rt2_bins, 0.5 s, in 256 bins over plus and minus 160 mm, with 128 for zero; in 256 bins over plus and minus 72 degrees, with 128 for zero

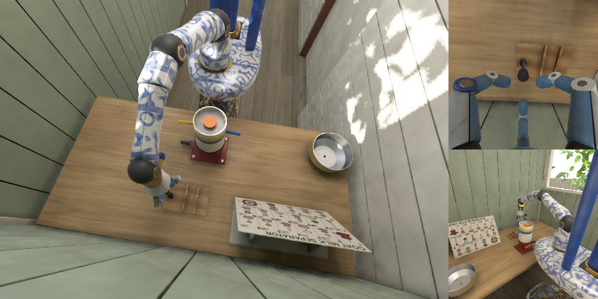R 669 -85 158, -1 0 -100, 43 90 0, 45, tips 0 -31 133, 26 15 133, -26 15 133. Base. Camera 800 120 942, -39 -1 -92, -16 98 6

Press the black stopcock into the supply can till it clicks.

0 129 127 112 128 128 128 174 128 128 128 128 128 128 128 128 128 128 128 128
